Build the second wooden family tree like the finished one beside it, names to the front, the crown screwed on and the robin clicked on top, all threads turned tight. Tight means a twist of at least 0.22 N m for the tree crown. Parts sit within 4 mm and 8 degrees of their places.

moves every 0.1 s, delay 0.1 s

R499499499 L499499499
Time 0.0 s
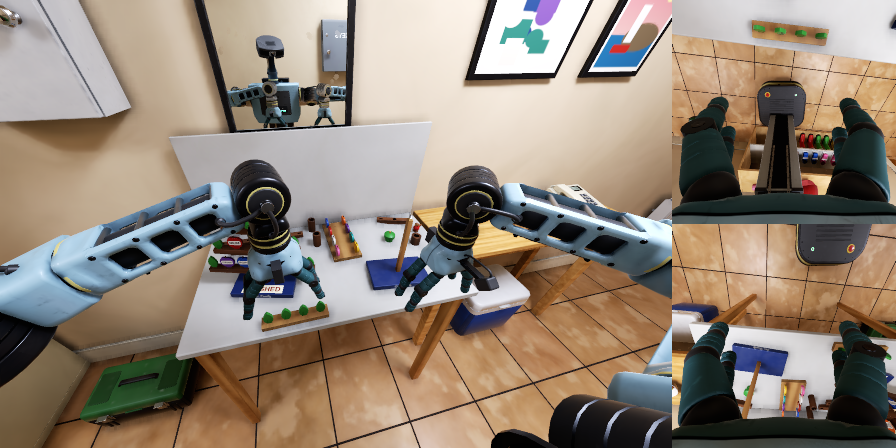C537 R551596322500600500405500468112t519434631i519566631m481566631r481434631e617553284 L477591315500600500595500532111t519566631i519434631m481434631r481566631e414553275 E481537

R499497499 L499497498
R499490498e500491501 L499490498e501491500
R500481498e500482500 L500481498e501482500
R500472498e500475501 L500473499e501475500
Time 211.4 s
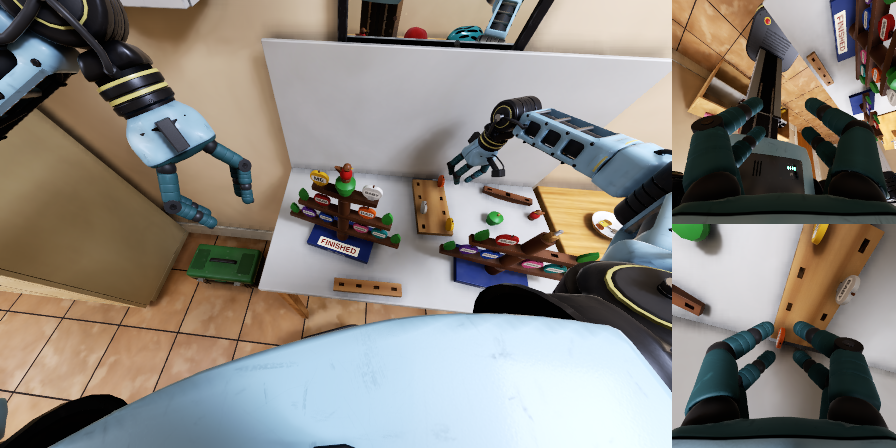C560 R598634372497599511402499482019t519482631i519518631m481518631r481482631e613561292 L461569298529591469573500568043t519529631i519470631m481470631r481529631e391545268 E486560

R496526526505518499500
R497518515504511499500
R499512507
R500506501
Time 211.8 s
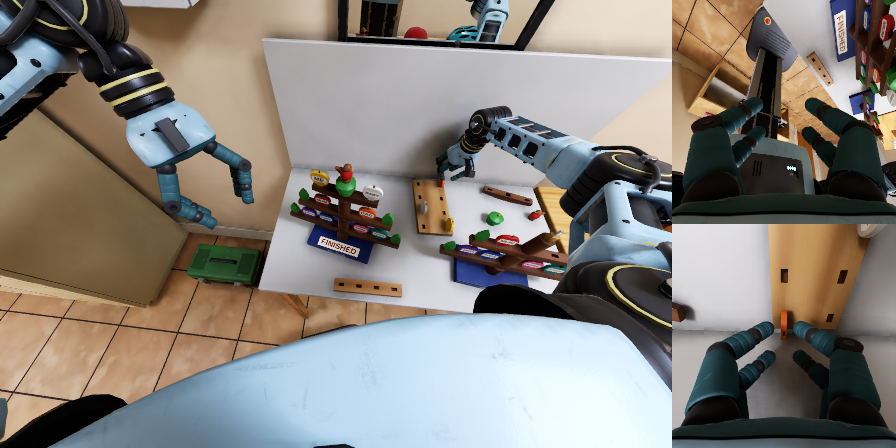C560 R597645383501599517400499507019t519482631i519518631m481518631r481482631e603567301 L461569298529591469573500568043t519529631i519470631m481470631r481529631e391545267 E486560

R500502499
hold
hold
hold
hold
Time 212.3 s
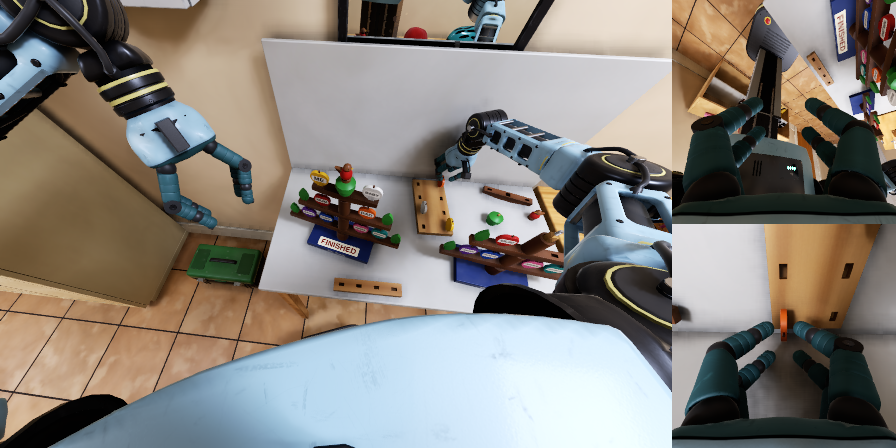C560 R597646384501598518400500508019t519482631i519518631m481518631r481482631e603567301 L461569298529591469573500568043t519529631i519470631m481470631r481529631e391545268 E486560

hold
R499501499
R499504499
R499510499
R500514498
R500516498
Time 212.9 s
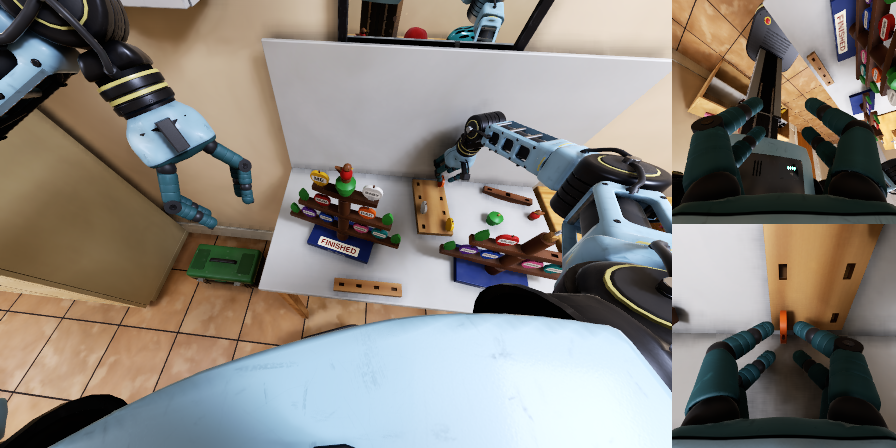C560 R597649384501598517400500508019t519482631i519518631m481518631r481482631e601568302 L461569298529591469573500568043t519529631i519470631m481470631r481529631e391545268 E486560

R499515498
R499512498
R499508499
R499504499
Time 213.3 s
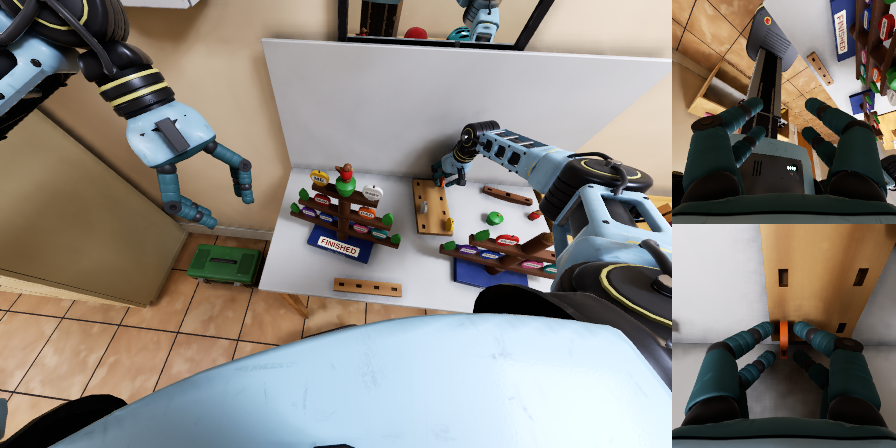C560 R597654384501598517400500508019t519482631i519518631m481518631r481482631e599570303 L461569298529591469573500568043t519529631i519470631m481470631r481529631e391545268 E486560

hold
hold
Rt500504500i500495500m500496500r500504500
hold
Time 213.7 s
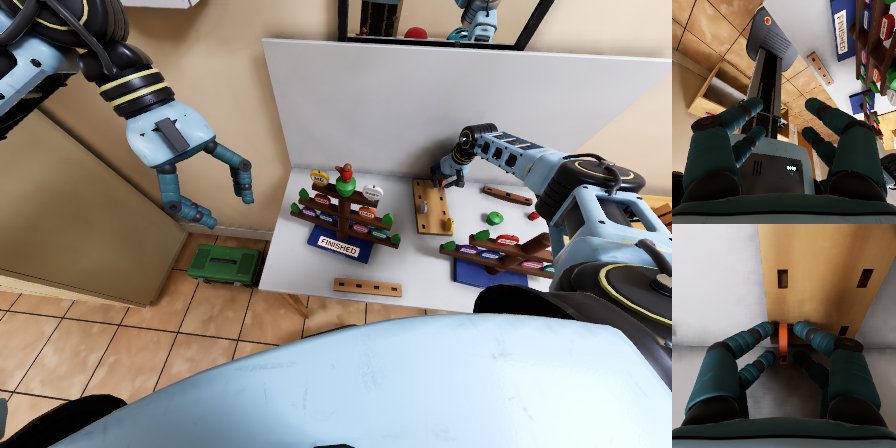C560 R597656384501598518400500508019t519482631i519517631m481518631r481482631e599571303 L461569298529591469573500568043t519529631i519470631m481470631r481529631e391545268 E486560

Rt500504500i500495500m500496500
Rt500504500i500495500m500496500r500504500
Rt500504500i500495500m500496500
Rt500504500i500495500m500496500r500504500
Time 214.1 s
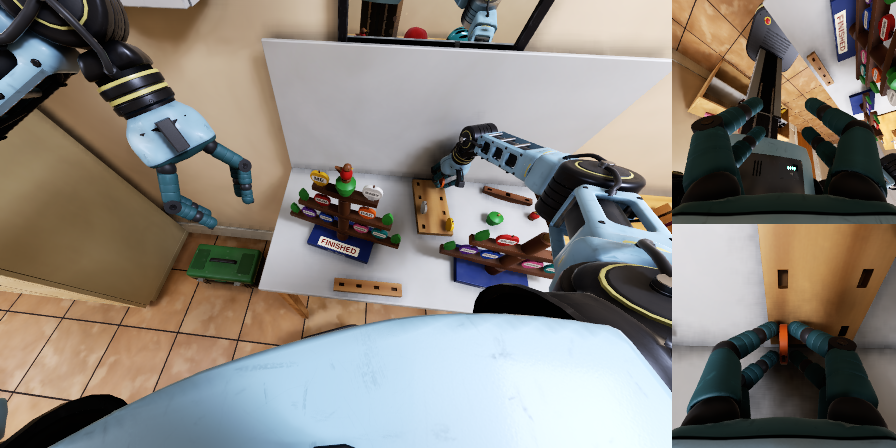C560 R597656384501598518400500508006t519488631i519511631m481512631r481487631e599571303 L461569298529591469573500568043t519529631i519470631m481470631r481529631e391545268 E486560

Rt500499500i500499500m500496500r500504501
Rt500499500m500496500
Rt500506498i500490496m500493497r500506497
Rt500517492i500476487m500479488r500521488
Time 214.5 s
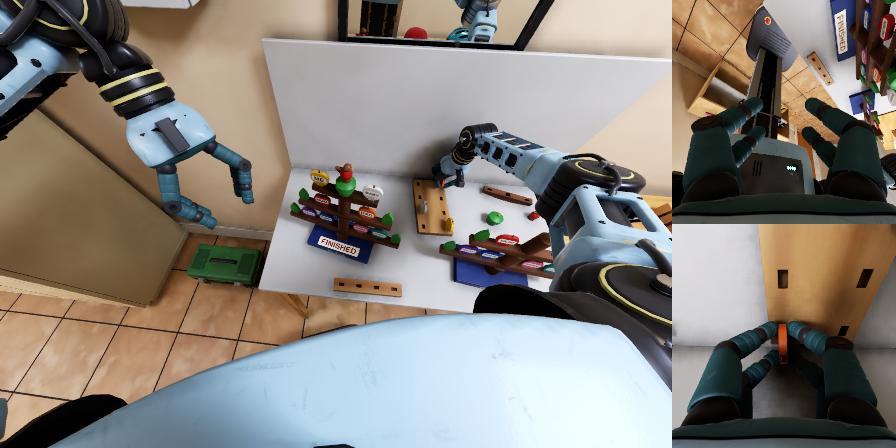C560 R597655384501598518400500508005t519488631i519510631m481510631r481489632e599571303 L461569298529591469573500568043t519529631i519470631m481470631r481529631e391545268 E486560

Rt500525486i500465476m500467477r500533477
Rt500525484i500463472m500465474r500535474
Rt500524486
R499495498t500524486r500534475
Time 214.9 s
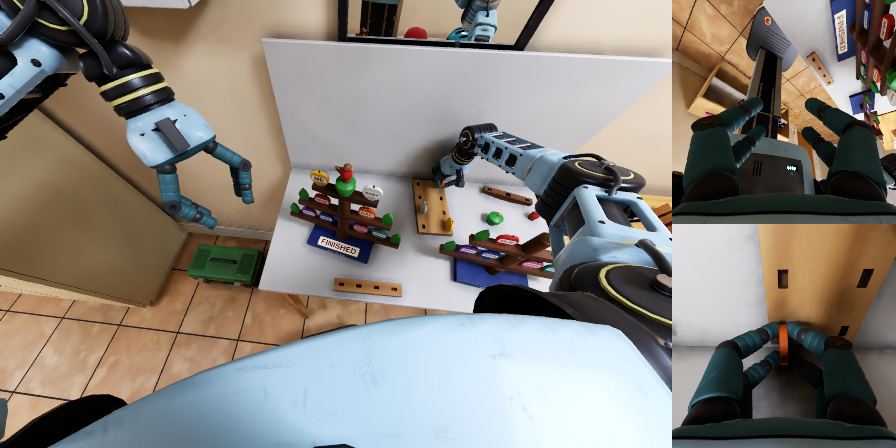C560 R597656384501598518400500508001t519491630i519508631m481509630r481491630e599571303 L461569298529591469573500568043t519529631i519470631m481470631r481529631e391545268 E486560

R500491498
R500485498
R499482499
R499482499
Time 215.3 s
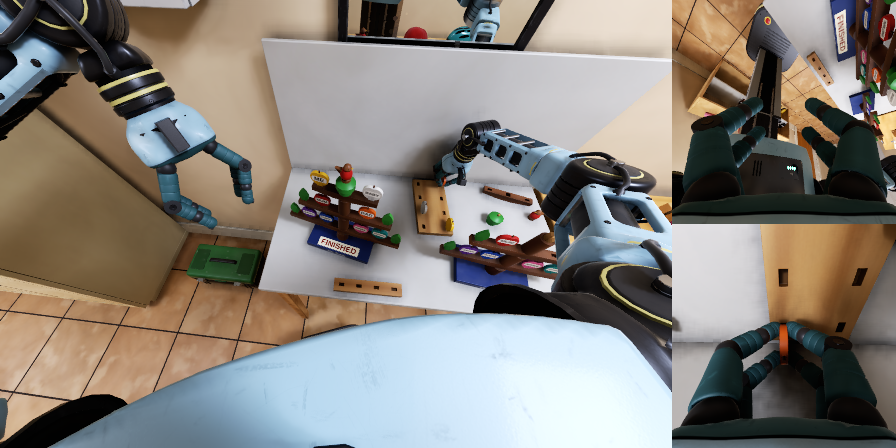C560 R597652383501598518400500508001t519491630i519508631m481508630r481491630e600570302 L461569298529591469573500568043t519529631i519470631m481470631r481529631e391545268 E486560

R499486499
R499492499
hold
hold
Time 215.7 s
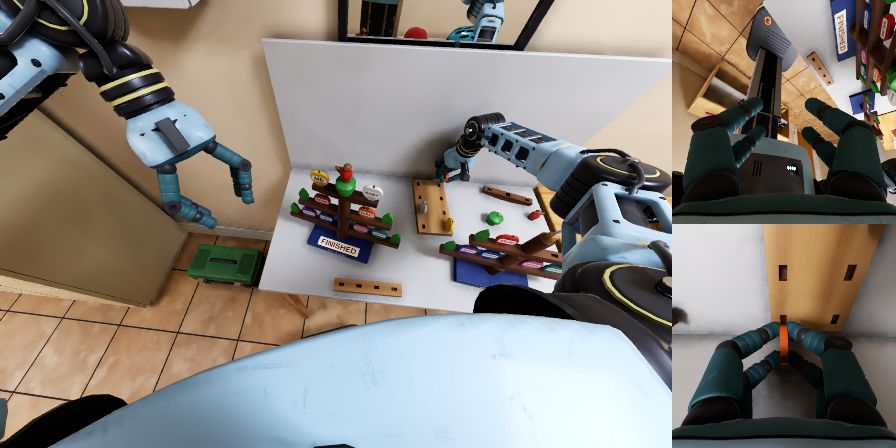C560 R597648384501598518400500508001t519491630i519508631m481508630r481491630e602568302 L461569298529591469573500568043t519529631i519470631m481470631r481529631e391545268 E486560

R499498498
hold
hold
R502496495500496500500
R505492490500490500500
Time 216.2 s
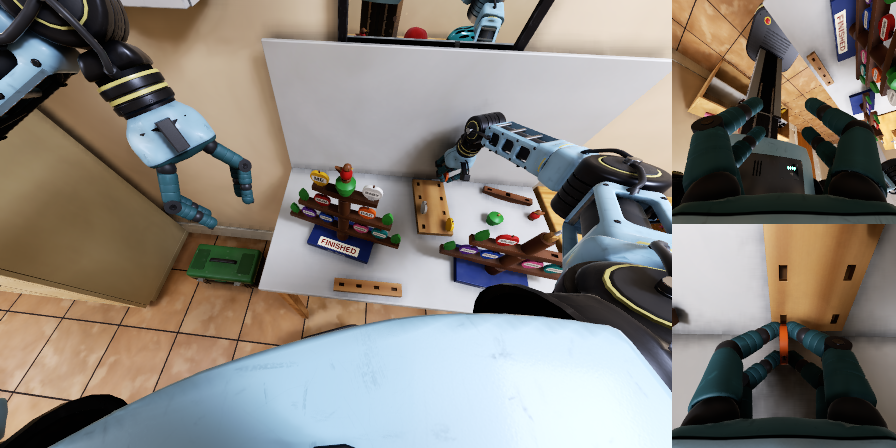C560 R597648384501598518400500508001t519491630i519508631m481508630r481491630e602568301 L461569298529591469573500568043t519529631i519470631m481470631r481529631e391545268 E486560

R511486481500481500500
R516480473500472500500
R522474465500463500500
R525469460500457500500
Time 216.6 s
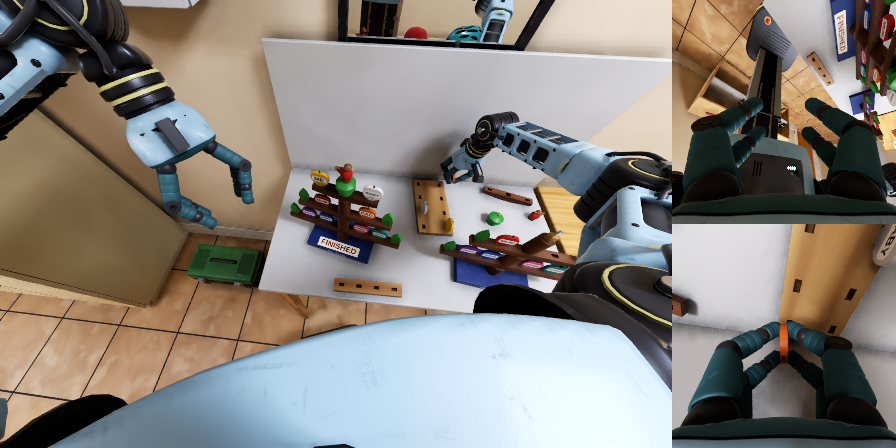C560 R601643377497598518402500482001t519491630i519508631m481508630r481491630e612563293 L461569298529591469573500568043t519529631i519470631m481470631r481529631e391545267 E486560

R527467458500454500500
R527467457500452500500i500463471r500533476
R527467457500452500500
R526468458500452500500
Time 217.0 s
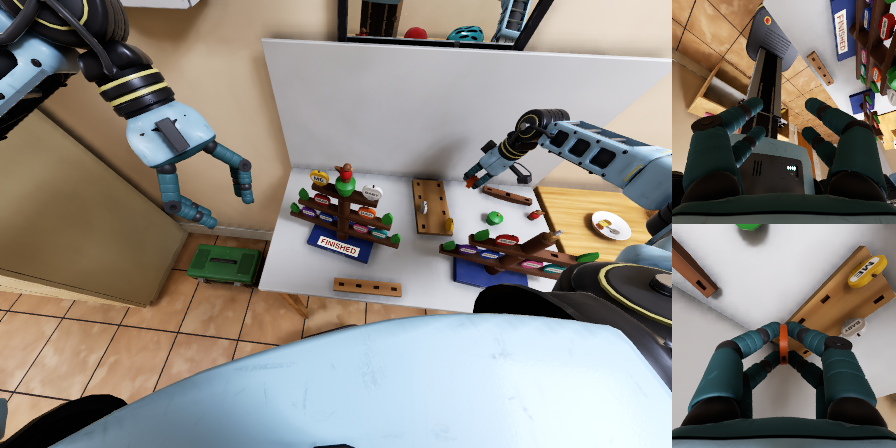C560 R610631362488598514428501431001t519491630i519508631m481508630r481491630e621554279 L461569298529591469573500568043t519529631i519470631m481470631r481529631e391545268 E486560

R525470460499452500500
R523473463499452500500
R521476466499452500500
R519479468500451500500
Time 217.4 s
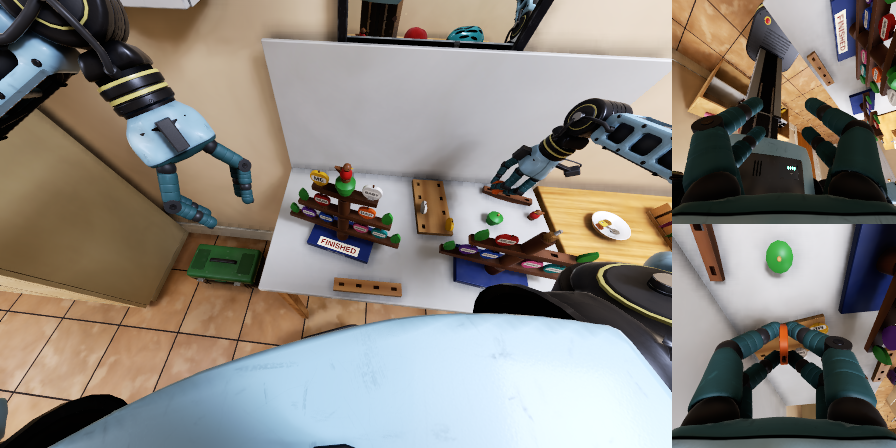C560 R618622350483598506472501404001t519491630i519508631m481508630r481491630e624549272 L461569298529591469573500568043t519529631i519470631m481470631r481529631e391545268 E486560

R518481470500451500500
R517483471500452500500e503496488
R517484472500452500500e502497489
R516484473500452500500e502497488
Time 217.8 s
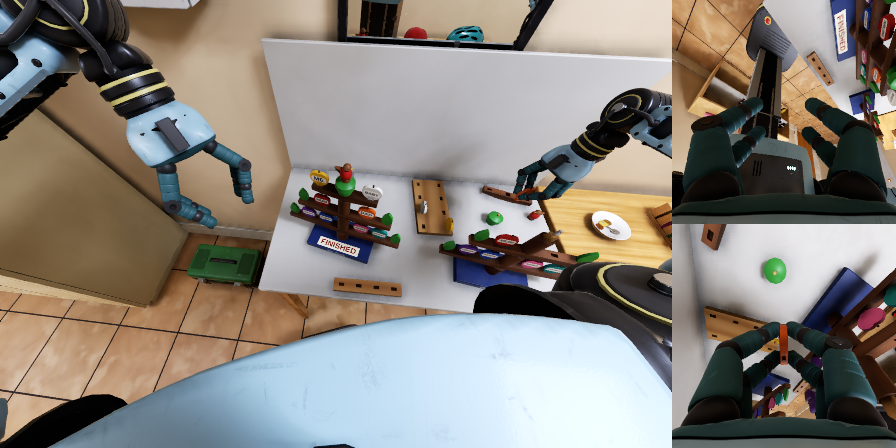C560 R625615339483598496532501405001t519491630i519508631m481508630r481491630e625545266 L461569298529591469573500568043t519529631i519470631m481470631r481529631e391545268 E486560

R514485473500452499500
R511486474500453499500
R509487475500452499500
R507488477500452499500
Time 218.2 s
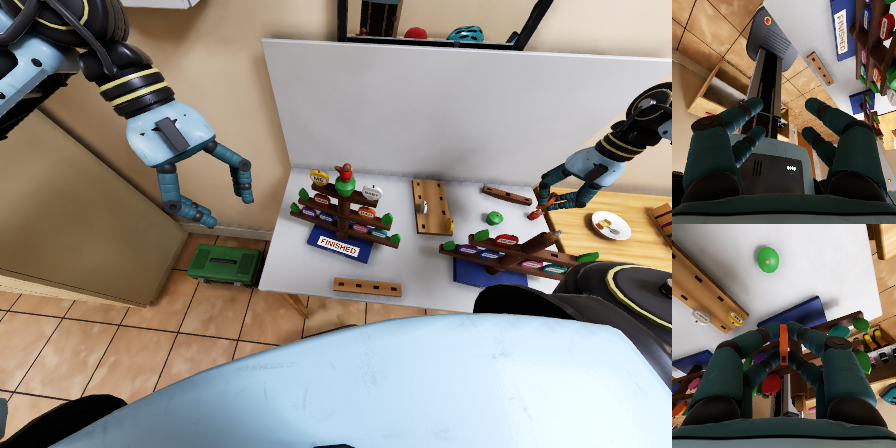C560 R631610328490599487584501446001t519491630i519508631m481508630r481491630e626543259 L461569298529591469573500568043t519529631i519470631m481470631r481529631e391545268 E486560

R506489477500452499500
R505489477500453500500
R505489477500453500500e499493478
R505489477500452500500e499495478
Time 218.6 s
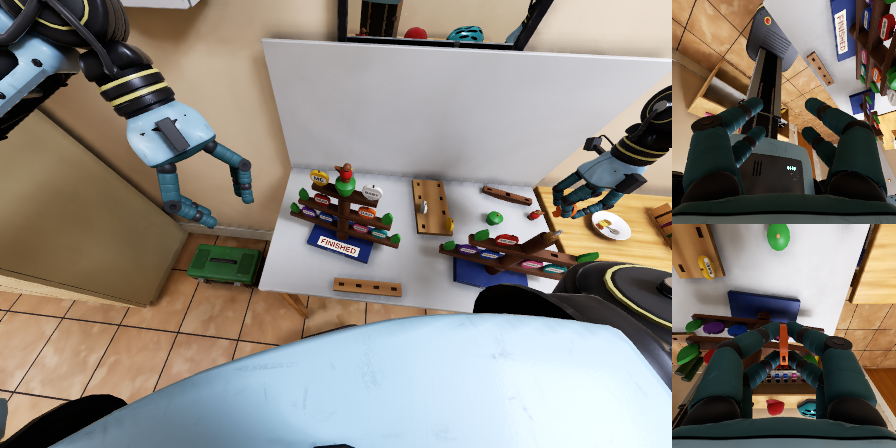C560 R634606320500599484600500503001t519491630i519508631m481508630r481491630e626539252 L461569298529591469573500568043t519529631i519470631m481470631r481529631e391545268 E486560

R504490477500452499500
R503491476500452499500
R499495475500453499500
R495500474500453499500
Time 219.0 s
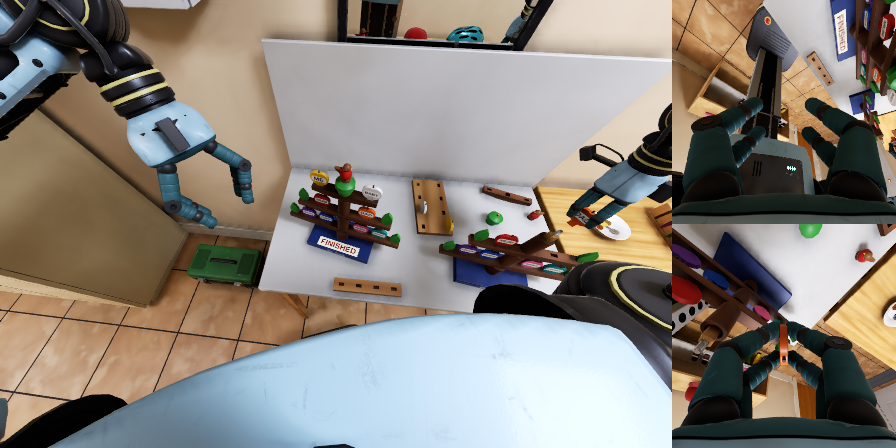C560 R636603313509599487584499554001t519491630i519508631m481508630r481491630e625537244 L461569298529591469573500568043t519529631i519470631m481470631r481529631e391545268 E486560

R489507474500457499500e491494468
R486513475500461498500e491497472
R486517479499470499500
R488518484499478499500
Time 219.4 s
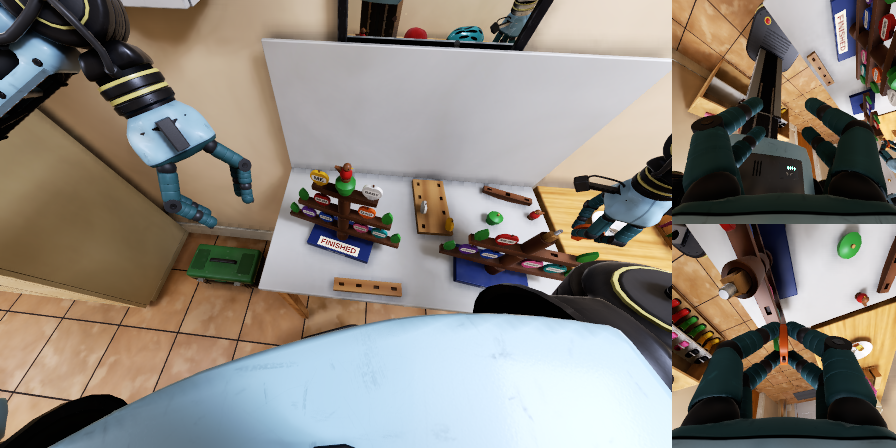C560 R633606303517598495539498592001t519491630i519508631m481508630r481491630e621534231 L461569299529591469573500568043t519529631i519470631m481470631r481529631e391545268 E486560

R492515490500488500500m500466475r500533477
R496510495500495500500
R498505498
hold
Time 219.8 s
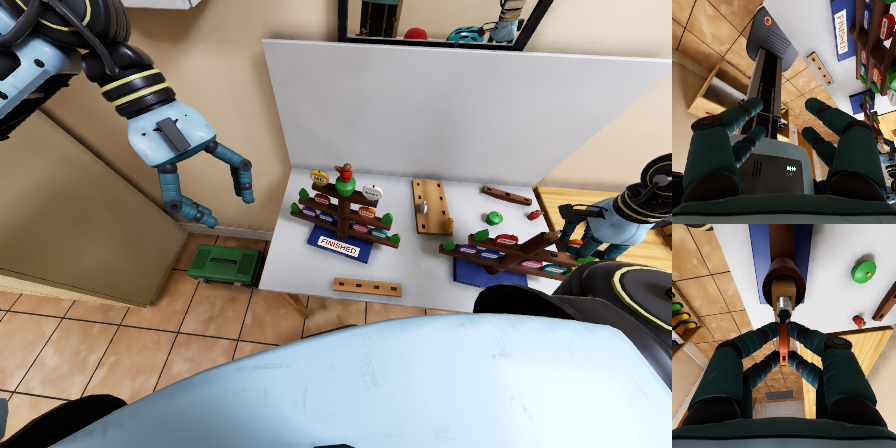C560 R630611300518598498524498597001t519491630i519508631m481508630r481491630e620533229 L461569299529591469573500568043t519529631i519470631m481470631r481529631e391545268 E486560

R499500499500500500500
hold
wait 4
R500501499i500462470r500533478
R500504499
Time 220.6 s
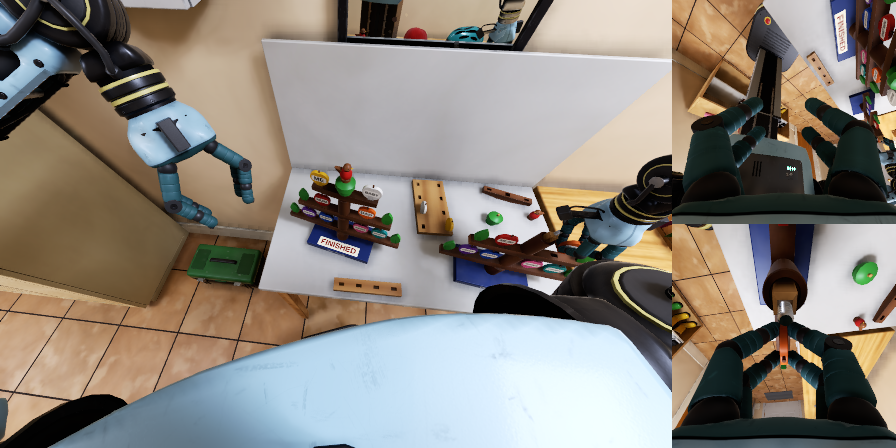C560 R630612300518598497524498597001t519491630i519508631m481508630r481491630e621533229 L461569299529591469573500568043t519529631i519470631m481470631r481529631e391545268 E486560

R500507498
R500509498
R500510498
R500509499
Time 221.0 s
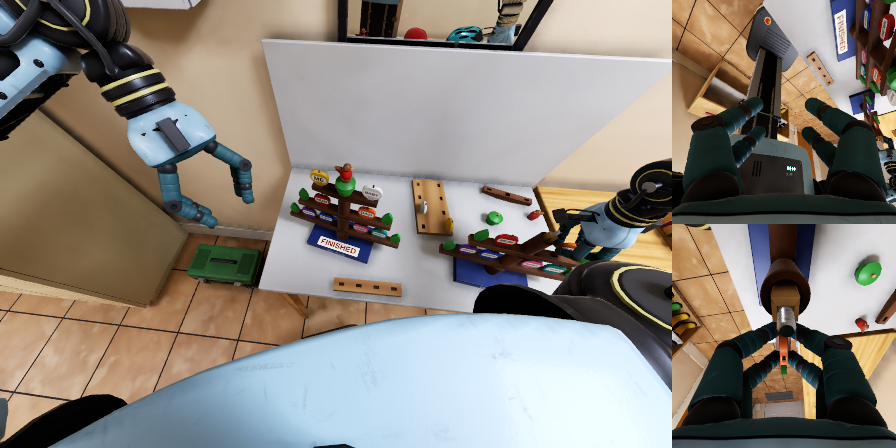C560 R631615300518598497524498597001t519491630i519508631m481508630r481491630e621533230 L461569299529591469573500568043t519529631i519470631m481470631r481529631e391545268 E486560

R499507499
R499504499
R499502499
hold
